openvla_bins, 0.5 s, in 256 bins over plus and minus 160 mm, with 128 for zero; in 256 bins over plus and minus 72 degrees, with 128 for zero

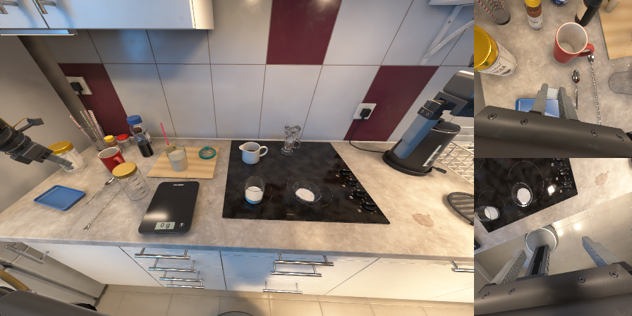R 351 -7 268, 0 78 63, 98 12 -15, 110. L -647 16 593, 18 46 87, 90 27 -34, 21. Base. Head 11 39. Camera 514, 0 -78 -63

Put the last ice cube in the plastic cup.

128 128 128 128 128 128 255 226 76 121 133 129 126 34 128 128 128 128 128
